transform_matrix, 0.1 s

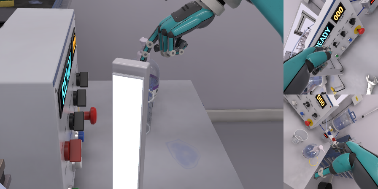R 338 -268 288, 0 0 -100, 100 0 0, 63, tips 10 -8 81, 14 69 82, 3 70 83, -8 70 80, -19 69 68. L 413 40 265, 0 0 -100, -100 0 0, 0, tips 22 -54 62, 19 -74 80, 3 -26 45, -7 -24 43, -15 -24 42. Camera 512 484 461, -11 -87 -49, -99 10 4
right matrix: 0.000 1.000 -0.003 0.338 1.000 0.000 0.002 -0.268 0.002 -0.003 -1.000 0.288; gripper: 0.063; thumb: 0.010 -0.008 0.081; index: 0.014 0.069 0.082; middle: 0.003 0.070 0.083; ring: -0.008 0.070 0.080; little: -0.019 0.069 0.068
left matrix: 0.001 -1.000 -0.002 0.413 -1.000 -0.001 0.002 0.040 -0.002 0.002 -1.000 0.265; gripper: 0.000; thumb: 0.022 -0.054 0.062; index: 0.019 -0.074 0.080; middle: 0.003 -0.026 0.045; ring: -0.007 -0.024 0.043; little: -0.015 -0.024 0.042

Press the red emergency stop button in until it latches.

right matrix: 0.000 1.000 -0.002 0.338 1.000 0.000 0.001 -0.268 0.001 -0.002 -1.000 0.288
left matrix: 0.001 -1.000 -0.001 0.414 -1.000 -0.001 0.001 0.040 -0.001 0.001 -1.000 0.265; thumb: 0.022 -0.052 0.063; index: 0.019 -0.073 0.080; middle: 0.003 -0.026 0.042; ring: -0.007 -0.025 0.039; little: -0.014 -0.024 0.037
